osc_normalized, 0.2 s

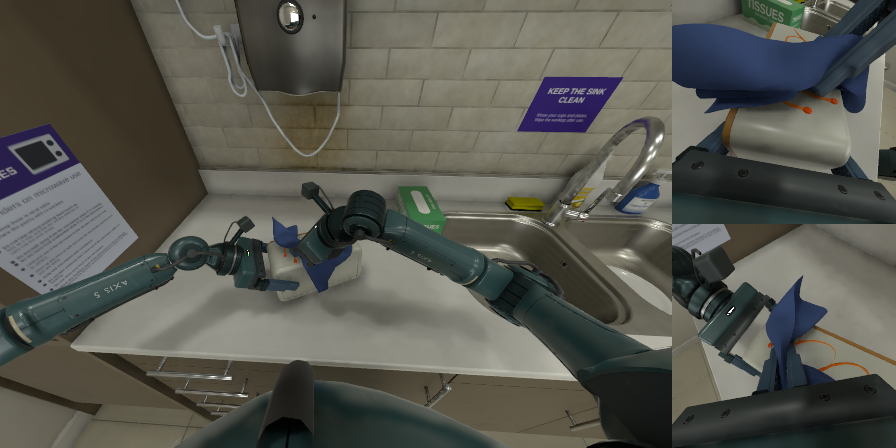R 465 19 134, 42 56 -71, 81 -59 2, 9. L 474 51 63, 18 -80 -57, -98 -22 0, 100. Base. Head -9 40. Camera 112 -13 495, 76 -11 -64, -15 -99 0

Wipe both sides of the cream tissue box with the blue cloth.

[-0.033, 0.008, -0.007, 0.004, -0.006, -0.010, 0.88, 0.000, 0.000, 0.000, 0.000, 0.000, 0.000, -0.70, 0.000, 0.000, 0.000, 0.000, 0.000]
